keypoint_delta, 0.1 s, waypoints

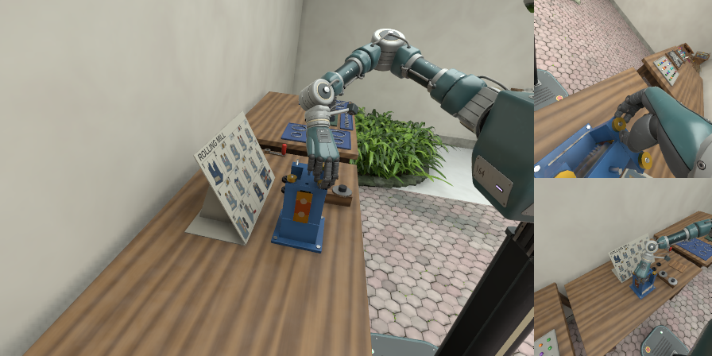R 177 380 679, 0 100 -1, 18 -1 -98, 14, tips 4 34 122, 26 62 125, 5 63 124, -10 42 56, -22 42 51. Base. Camera 1362, 4 49 87, 100 -8 0

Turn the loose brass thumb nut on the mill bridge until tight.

R501500501500500495498500504t500500499i500500499m500501500r500499501l501499500 B500500499
